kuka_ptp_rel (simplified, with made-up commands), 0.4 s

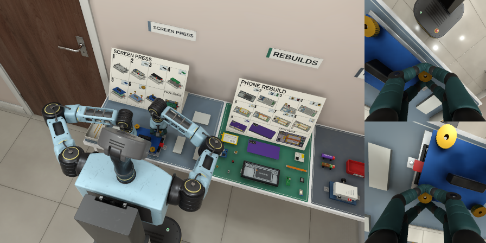R joints 69 12 -73 90 -111 101 147, 441 17 50, 0 0 -100, -29 96 0, 0, tips 20 -2 130, 19 4 130, -19 6 130, -19 -4 130. L joints 78 51 -87 132 -100 91 -145, 339 137 50, -1 0 -100, -70 71 1, 0, tips 19 1 129, 19 -6 130, -19 -4 131, -19 6 131. Torso joints 674. Base. Camera -315 -275 1399, 53 12 -84, 27 -96 3

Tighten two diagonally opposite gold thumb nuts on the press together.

R: PTP_REL {A1 -0.04, A2 0.00, A3 -0.03, A4 0.00, A5 -0.04, A6 -0.05, A7 0.25}
R: SET_thumb({thumb_x 0.0, thumb_y -2.9, thumb_z 2.0})
R: SET_index({index_x 0.0, index_y 4.7, index_z 3.5})
R: SET_middle({middle_x 0.0, middle_y 5.0, middle_z 3.5})
R: SET_ring({ring_x 0.0, ring_y -5.7, ring_z 3.8})
L: SET_thumb({thumb_x -0.2, thumb_y 2.8, thumb_z 2.1})
L: SET_index({index_x 0.0, index_y -4.5, index_z 3.0})
L: SET_middle({middle_x 0.0, middle_y -4.4, middle_z 3.2})
L: SET_ring({ring_x 0.0, ring_y 4.5, ring_z 3.5})
